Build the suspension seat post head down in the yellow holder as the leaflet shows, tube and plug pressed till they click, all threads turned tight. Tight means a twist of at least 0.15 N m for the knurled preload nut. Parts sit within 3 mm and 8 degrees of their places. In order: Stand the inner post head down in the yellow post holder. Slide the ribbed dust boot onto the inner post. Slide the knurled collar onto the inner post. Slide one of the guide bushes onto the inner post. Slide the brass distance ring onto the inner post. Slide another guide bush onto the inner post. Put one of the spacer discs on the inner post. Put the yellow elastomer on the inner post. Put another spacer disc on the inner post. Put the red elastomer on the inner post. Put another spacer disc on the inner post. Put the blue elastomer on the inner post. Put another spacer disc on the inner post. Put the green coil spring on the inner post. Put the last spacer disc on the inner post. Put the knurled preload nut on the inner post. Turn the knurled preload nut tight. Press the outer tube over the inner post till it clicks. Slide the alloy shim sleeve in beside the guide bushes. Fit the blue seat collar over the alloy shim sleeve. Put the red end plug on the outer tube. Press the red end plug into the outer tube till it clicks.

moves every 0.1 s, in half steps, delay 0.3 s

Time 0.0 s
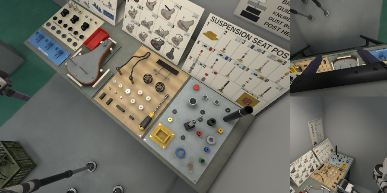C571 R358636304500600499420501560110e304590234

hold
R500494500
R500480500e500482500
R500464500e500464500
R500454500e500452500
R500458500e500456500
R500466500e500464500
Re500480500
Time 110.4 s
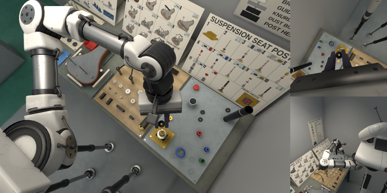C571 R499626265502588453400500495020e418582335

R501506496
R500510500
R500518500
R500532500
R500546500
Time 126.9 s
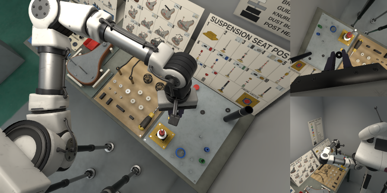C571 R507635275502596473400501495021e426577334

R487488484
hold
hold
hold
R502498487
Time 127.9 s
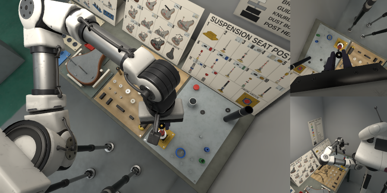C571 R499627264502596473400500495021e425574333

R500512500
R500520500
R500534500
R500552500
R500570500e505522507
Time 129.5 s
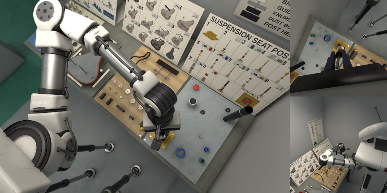C571 R499648262502596473400500495021e429581335

hold
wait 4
R501500514
R501502530
R507508552
R517518562498502500500
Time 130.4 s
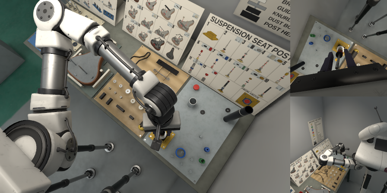C571 R499648262502596473400500495035e429581335

R534532555
R553546535496502501500e534530506
R570556504494500501500e567530502
R582562479494496499500
R586560456491490497500
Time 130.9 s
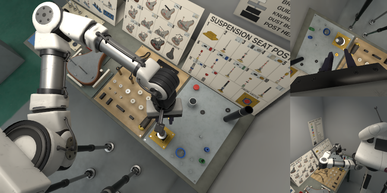C571 R504653275501596471400500496035e427588337

R587556444489488498500
R586552434487488498500e589548484
R585550430485490497500e589548476
R583552432487496496500
R580556435489502498500
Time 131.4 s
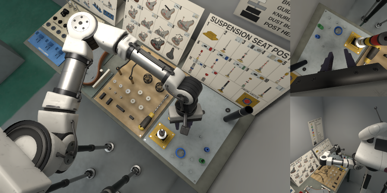C571 R525668267503593464400499490035e450600335

R572556440491508497500
R562552448493510497500
R544540464496508499500e549530469
R526528477498504498500
R512514490498502498500
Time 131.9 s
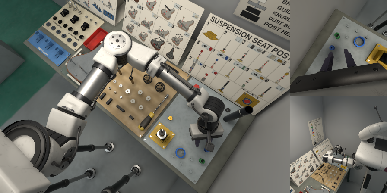C571 R544682251504589455400500491035e470614326

hold
R502500500500500500500
hold
R500502500
R500514500
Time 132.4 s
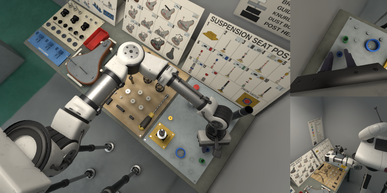C571 R549687247503588453400500494035e474616323

R500526502
R500534500
R498532500
R498522500
hold
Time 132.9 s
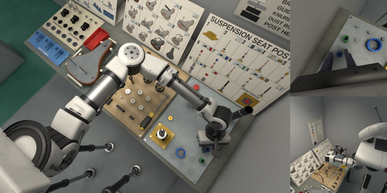C571 R549690247503588453400500494035e475619323

hold
R502498500500500500465
hold
R500500500
hold
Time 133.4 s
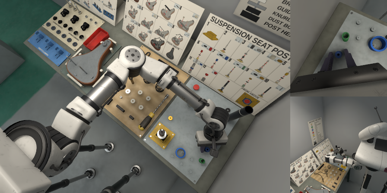C571 R549694247502588453400500494035e475620322

hold
hold
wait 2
R500488500
R496472501
R483452507500498500500e481466518
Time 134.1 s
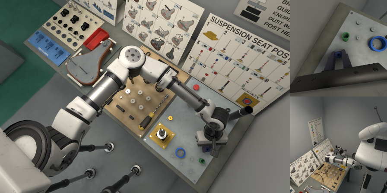C571 R549694247502588453400500494020e475620322

R466436514500494500500e468452526
R458420526500492500500
R453412535500492500500
R456410547500492500500
R459410552500492500500
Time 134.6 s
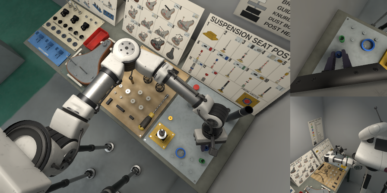C571 R544681249505588453400500491020e468612327

R459410554e433450524
R457410555498498502500e435454520
R450412552e432456516
R443414547
R435418536500504500500
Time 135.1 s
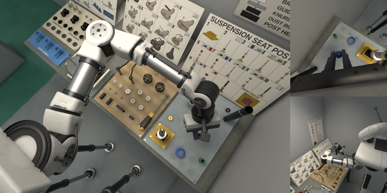C571 R533658262507588454401501485020e451600335

R428420527500508500500
R419424515500510502500
R414430505500510502500e427472501
R418438497500508502500e433474498
R425448489498508500500e442480494
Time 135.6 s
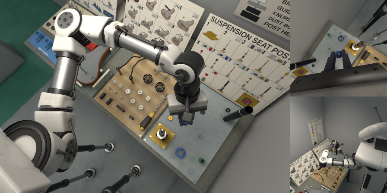C571 R516637271506588454401501489020e431592337

R445464486e464490494
R467478488498504502500
R486490492
R495496497500502500500
hold
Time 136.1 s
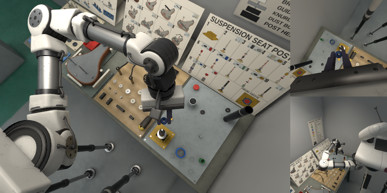C571 R499625269503588453400500494020e419587337

hold
R502500487
R502502475
R501502469
R500502476
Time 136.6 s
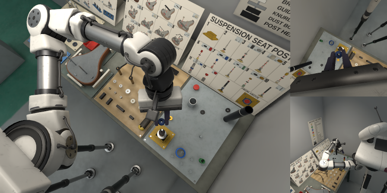C571 R499625268502588453400500495020e419587337

R499504486
R501506494
R502512498
R500520500
R500536500
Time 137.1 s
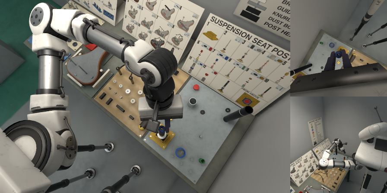C571 R499626263502588453400500495020e421586337

R500550500
R500568500
R500576500e499528504
R500564500e497524505
R500542500e498514502
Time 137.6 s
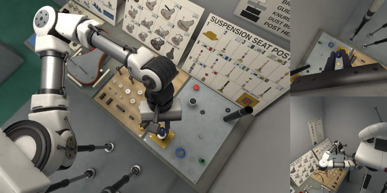C571 R499636263502588453400500495020e421591338

R500520500
R500508500
hold
hold
R500502500500500500515
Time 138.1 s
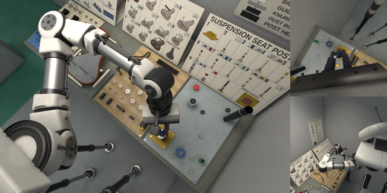C571 R499646262503588453400500495020e421594338

hold
hold
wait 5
R500500512
R501502528
R509510547
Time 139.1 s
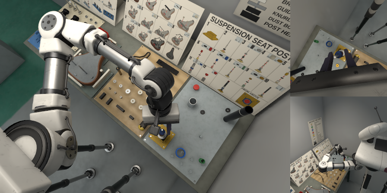C571 R499646262503588453400500495035e421595338

R519520562500502500500
R540536564
R559550556e537526503
R577558541e565522500
R586558527
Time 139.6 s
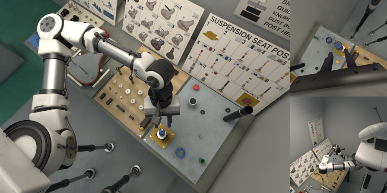C571 R502649273502588453400500496035e419599338

R591558520502502500500
R591556518502506500500
R587560519502512500500
R585562521500516500500
R582568524500518500500e587532474
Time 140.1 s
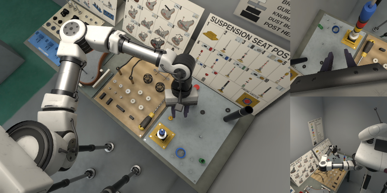C571 R522663282501588453400500497035e438607338

R578568525502520500500
R567566522502518498500
R556562518502516498500
R539548513502512498500
R523530506502508500500
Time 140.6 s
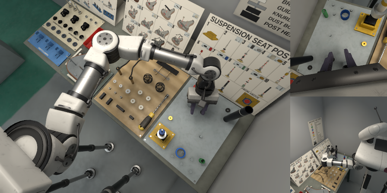C571 R542679287493588453401499513035e460616331

R511514502
R504506501
hold
hold
R502512498
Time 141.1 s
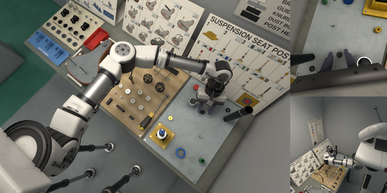C571 R549688290490588454402499520035e467621327

R502526498
R502534498
R500532500e503512495
R500520500e504502497
Re502502498
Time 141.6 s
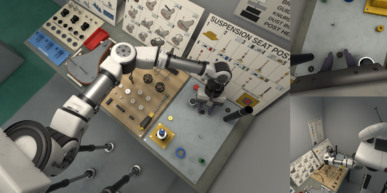C571 R550692290490589454402500520035e468623326

hold
R500500500500500500465
hold
hold
hold
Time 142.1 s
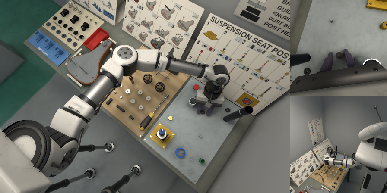C571 R550695290490588454402500520035e468624326

hold
hold
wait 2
R500488500
R498472498
R491448496
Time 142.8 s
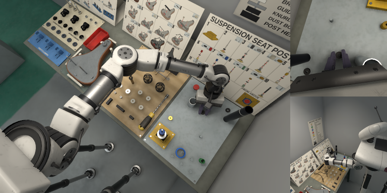C571 R550695290490588454402500520020e468624326

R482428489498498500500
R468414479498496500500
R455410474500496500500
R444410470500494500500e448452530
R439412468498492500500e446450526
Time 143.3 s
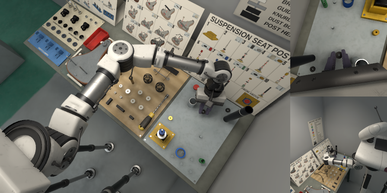C571 R546682287491588454402500519020e463618329

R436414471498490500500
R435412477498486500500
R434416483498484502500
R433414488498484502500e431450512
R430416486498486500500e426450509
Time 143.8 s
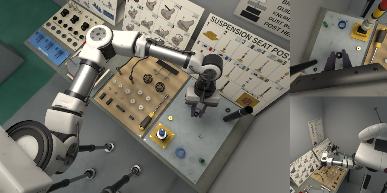C571 R531659280496589454401501511020e448606336

R427420481498488500500
R424424473498490500500
R423428467
R428438464500496502500
R439448464498496502500e454468494
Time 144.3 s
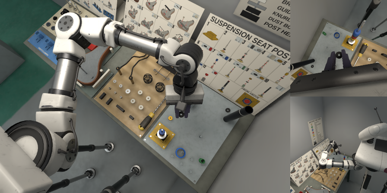C571 R513638276501588453400500498020e429595338

R458464469e469478496
R474478478498498500500
R488490488
hold
hold
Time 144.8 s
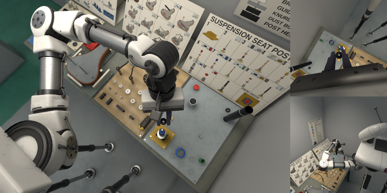C571 R499627268502588453400500495020e419589337

hold
R502500489
R502500479
R501500473
R502502477
R502504487
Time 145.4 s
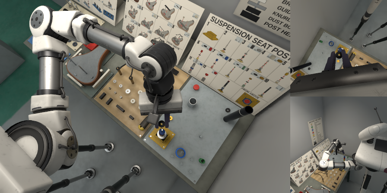C571 R499626265502588453400500495020e420588337

R501506496
R500508500
R500514500
R500524500
R500532500
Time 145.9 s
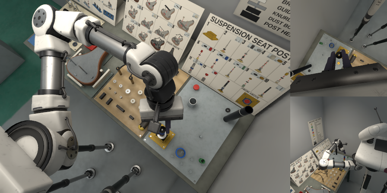C571 R499628262502588453400500495020e422588337

R500544500
R500550500
R500544500
R500530500
R498516500
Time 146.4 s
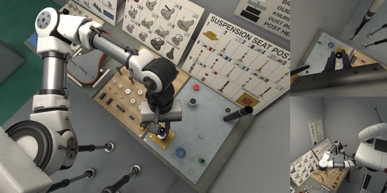C571 R499637262502588453400500495020e422592338

hold
R500500500
hold
R502500500500500500515
R500500500
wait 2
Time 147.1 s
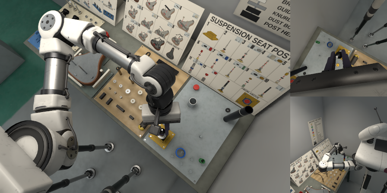C571 R499641262502588453400500495020e422594338

hold
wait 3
R500500512e490496500
R501502526
R506508546
R516516556
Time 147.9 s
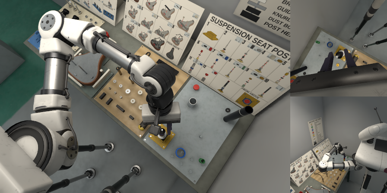C571 R499641262502588453400500495035e421594338

R531528549
R546540530
R560552503
R570560483e575520501
R574564462502498500500e587516496
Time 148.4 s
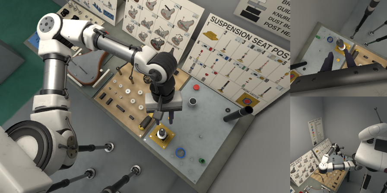C571 R503645273502588453400500495035e422598338

R572562446e590518492
R565558433502496498500e589520486
R560554426500496498500e590522480
R555552421e587520476
R550550418500498500500
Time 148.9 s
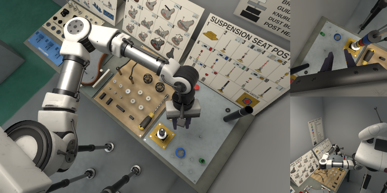C571 R521660266502588453400499494035e443604337

R548554418
R549552422500500498500
R546552431500502498500
R540548442e562524462
R529538460500502498500e544514472
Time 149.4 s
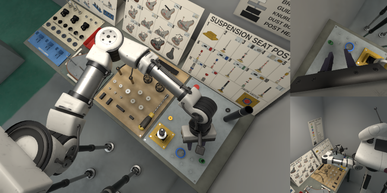C571 R534674246503588453400499493035e466610329

R518526476
R508512490
R504504497500500500500
R500500500
hold
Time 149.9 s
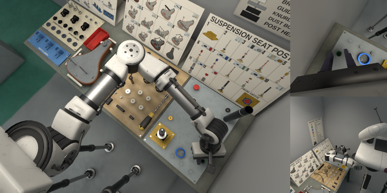C571 R542684235503588453400500494035e476614322

hold
hold
R500506502
R500514502
R500526502
R500532502
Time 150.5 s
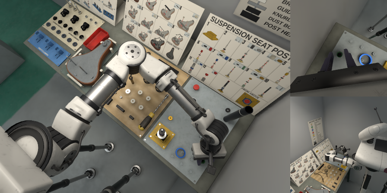C571 R542684235503588453400500494035e476615322

R500530502
R500522502
R500512500
hold
hold
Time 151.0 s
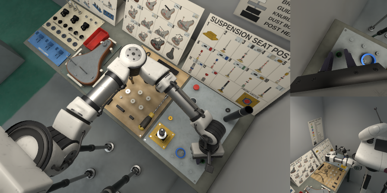C571 R542690235502588453400500494035e476619322

R500498500500500500465
hold
hold
hold
hold
hold
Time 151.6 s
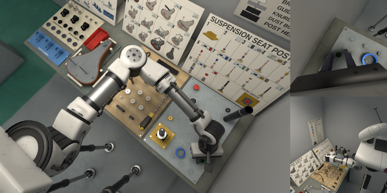C571 R542691235503588453400500494021e476619322

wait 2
R500488500
R496472503
R484452513e482470515
R470438526e466456526
R458424540
R454416551
